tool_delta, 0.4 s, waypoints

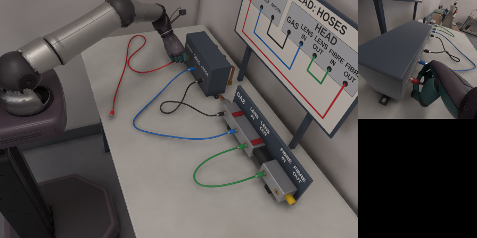R 95 830 1116, 37 92 15, 38 -1 -92, 3, tips 19 33 107, 18 57 108, 6 45 63, -10 43 56, -22 42 51. Base. Camera 874, 6 74 67, 100 -9 0

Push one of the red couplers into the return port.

R501499500500500500506t500495501i499504500m500500501r500500500l500500500 B500500500
